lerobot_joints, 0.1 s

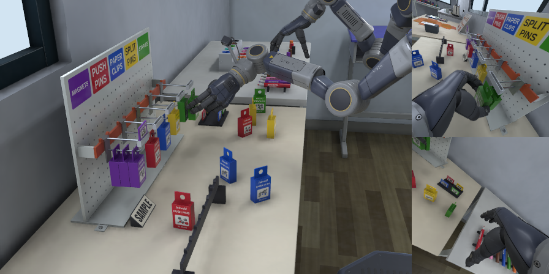R joints 66 46 -50 114 42 -98 10, 461 -324 983, 0 0 -100, 100 0 0, 96, tips 15 -12 123, 21 106 124, 4 106 125, -13 107 122, -28 104 102. L joints -22 51 -12 47 -49 -80 141, 712 88 928, 80 0 -61, 0 -100 0, 39, tips 15 -18 125, 23 -72 125, 7 -72 125, -10 -42 57, -22 -42 52. Torso joints 569. Base. Camera 385 1330 1388, 21 -89 -40, -98 -22 -3
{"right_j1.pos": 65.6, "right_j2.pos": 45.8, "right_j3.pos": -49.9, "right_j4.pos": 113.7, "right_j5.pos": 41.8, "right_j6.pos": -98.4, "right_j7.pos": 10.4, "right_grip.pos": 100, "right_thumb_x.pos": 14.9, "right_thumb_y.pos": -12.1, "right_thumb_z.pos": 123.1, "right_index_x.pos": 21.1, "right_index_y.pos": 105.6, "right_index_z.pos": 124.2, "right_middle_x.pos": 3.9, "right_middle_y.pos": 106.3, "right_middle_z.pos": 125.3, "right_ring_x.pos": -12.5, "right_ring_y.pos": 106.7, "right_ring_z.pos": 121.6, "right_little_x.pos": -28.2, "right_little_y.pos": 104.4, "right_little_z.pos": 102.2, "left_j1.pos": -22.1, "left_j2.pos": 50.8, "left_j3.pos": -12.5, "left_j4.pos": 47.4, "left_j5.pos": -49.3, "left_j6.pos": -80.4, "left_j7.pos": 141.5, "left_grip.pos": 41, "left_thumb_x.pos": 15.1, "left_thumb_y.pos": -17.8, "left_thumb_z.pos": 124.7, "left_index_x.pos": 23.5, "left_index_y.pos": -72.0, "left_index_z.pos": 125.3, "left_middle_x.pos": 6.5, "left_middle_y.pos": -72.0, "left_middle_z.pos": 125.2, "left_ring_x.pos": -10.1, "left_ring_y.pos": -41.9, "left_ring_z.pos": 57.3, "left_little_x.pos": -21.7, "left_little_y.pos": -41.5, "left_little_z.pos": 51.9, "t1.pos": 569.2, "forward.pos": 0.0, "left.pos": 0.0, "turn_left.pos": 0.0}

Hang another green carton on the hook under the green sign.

{"right_j1.pos": 65.6, "right_j2.pos": 45.8, "right_j3.pos": -49.9, "right_j4.pos": 113.7, "right_j5.pos": 41.8, "right_j6.pos": -98.4, "right_j7.pos": 10.4, "right_grip.pos": 100, "right_thumb_x.pos": 14.9, "right_thumb_y.pos": -12.0, "right_thumb_z.pos": 123.1, "right_index_x.pos": 21.1, "right_index_y.pos": 105.6, "right_index_z.pos": 124.3, "right_middle_x.pos": 3.9, "right_middle_y.pos": 106.3, "right_middle_z.pos": 125.3, "right_ring_x.pos": -12.6, "right_ring_y.pos": 106.7, "right_ring_z.pos": 121.6, "right_little_x.pos": -28.2, "right_little_y.pos": 104.3, "right_little_z.pos": 102.2, "left_j1.pos": -22.0, "left_j2.pos": 53.7, "left_j3.pos": -12.1, "left_j4.pos": 42.6, "left_j5.pos": -48.9, "left_j6.pos": -78.7, "left_j7.pos": 142.1, "left_grip.pos": 26, "left_thumb_x.pos": 16.0, "left_thumb_y.pos": -25.6, "left_thumb_z.pos": 123.9, "left_index_x.pos": 22.9, "left_index_y.pos": -67.5, "left_index_z.pos": 124.4, "left_middle_x.pos": 6.4, "left_middle_y.pos": -67.9, "left_middle_z.pos": 124.2, "left_ring_x.pos": -10.5, "left_ring_y.pos": -41.3, "left_ring_z.pos": 57.8, "left_little_x.pos": -21.3, "left_little_y.pos": -41.6, "left_little_z.pos": 51.8, "t1.pos": 569.2, "forward.pos": -0.1, "left.pos": 0.0, "turn_left.pos": 0.0}
